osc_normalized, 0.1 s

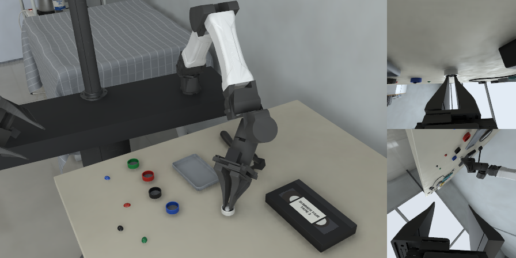R 333 -199 165, 76 63 -18, -37 64 67, 75. L 567 197 22, 44 -60 -67, 80 60 0, 12. Camera 1247 -135 727, -79 29 -55, 37 93 -4

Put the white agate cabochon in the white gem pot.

[0.000, 0.000, 0.000, 0.000, 0.000, 0.000, -1.00, -0.001, 0.000, -0.003, 0.000, 0.000, 0.000, 0.70]
